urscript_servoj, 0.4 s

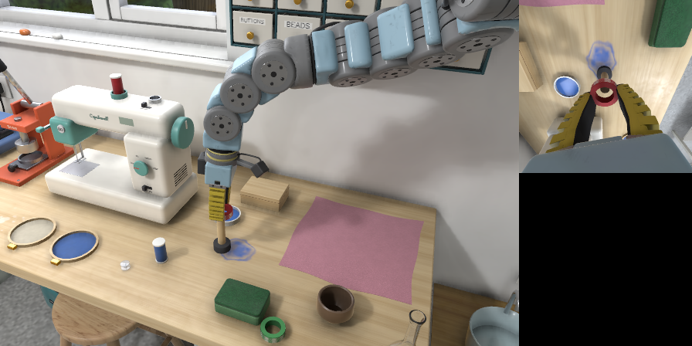R joints -30 -1 27 19 54 -25 5, 536 -47 112, 9 2 -100, -25 97 0, 36. Torso joints 535. Base. Camera 196 572 651, 31 -78 -54, -93 -37 0
servoj([-0.5183, -0.0102, 0.4649, 0.3377, 0.9411, -0.4399, 0.0836])
rq_move(155)
set_torso([0.535])
set_base([0.000, 0.000, 0.0000])

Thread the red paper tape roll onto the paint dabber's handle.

servoj([-0.5252, -0.0062, 0.4622, 0.3324, 0.9376, -0.4394, 0.0745])
rq_move(181)
set_base([0.000, 0.000, 0.0001])
